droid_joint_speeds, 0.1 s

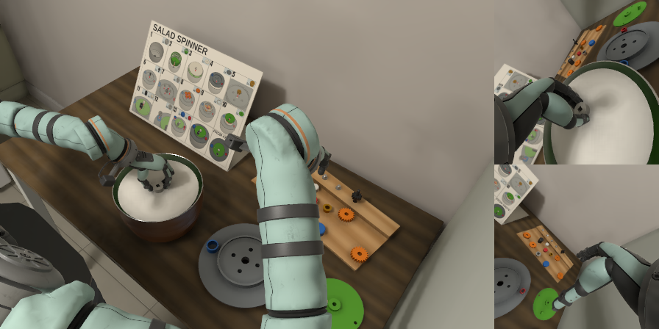R joints 33 67 -7 120 96 -111 75, 455 -329 358, 0 0 -100, 100 0 0, 81, tips 13 -10 103, 18 89 104, 3 90 105. L joints 38 30 -59 111 45 -84 72, 406 15 122, 1 -3 -100, -88 48 -2, 20, tips 12 -23 104, 18 -56 105, 3 -55 105. Torso joints 357. Base. Camera 53 -532 878, 53 42 -74, 64 -76 3

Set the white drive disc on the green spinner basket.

[0.00, 0.00, 0.00, 0.00, 0.00, 0.00, 0.00, 0.00, 0.000, 0.000, 0.000, 0.000, 0.000, 0.000, 0.000, 0.000, 0.000, -0.02, -0.01, -0.01, -0.05, -0.04, 0.07, -0.03, 0.93, 0.000, 0.000, 0.000, 0.000, 0.000, 0.000, 0.000, 0.000, 0.000, 0.000, 0.000, 0.000, 0.00]
